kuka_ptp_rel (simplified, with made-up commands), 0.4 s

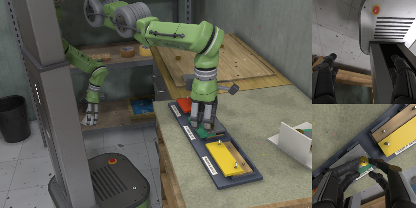R joints 81 -8 85 21 138 121 -160, 148 -650 923, 0 0 -100, -80 -60 0, 20, tips 18 -18 147, 18 18 146, -18 19 146, -18 -19 146. L joints -6 -24 -3 73 158 84 -110, 59 189 552, -42 0 -91, 0 -100 0, 126, tips 18 74 147, 18 -74 147, -18 -74 147, -18 74 147. Torso joints 751. Base. Camera -379 -1274 1465, 44 74 -50, 84 -53 -5

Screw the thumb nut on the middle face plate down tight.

R: PTP_REL {A1 -0.21, A2 0.05, A3 -0.54, A4 0.88, A5 -0.41, A6 0.90, A7 5.24}
R: GRIP(22.6)
R: SET_thumb({thumb_x 0.0, thumb_y -5.4, thumb_z 0.6})
R: SET_index({index_x 0.0, index_y 3.8, index_z 0.2})
R: SET_middle({middle_x 0.0, middle_y -4.2, middle_z 0.5})
R: SET_ring({ring_x 0.0, ring_y 4.2, ring_z 0.5})
